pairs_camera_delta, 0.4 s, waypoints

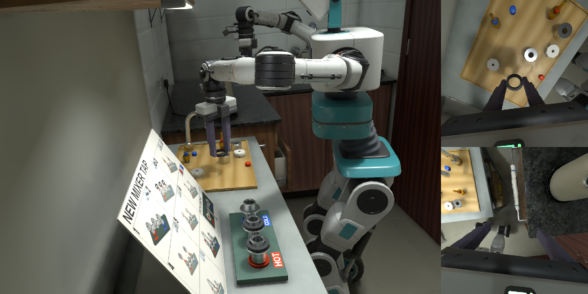R 122 -305 1523, 9 92 37, 20 -38 90, 128. L -1 10 1138, 8 92 38, 78 -29 55, 46. Base. Camera 1367, -9 -92 -37

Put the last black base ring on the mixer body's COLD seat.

R: position x=+0 y=+0 z=+0 rotation rx=+0.1 ry=+0.0 rz=+0.0 | L: position x=+28 y=+38 z=-136 rotation rx=-0.3 ry=+0.1 rz=-0.2 grip=-3 | base forward=+0 left=+0 turn_left=+0.0
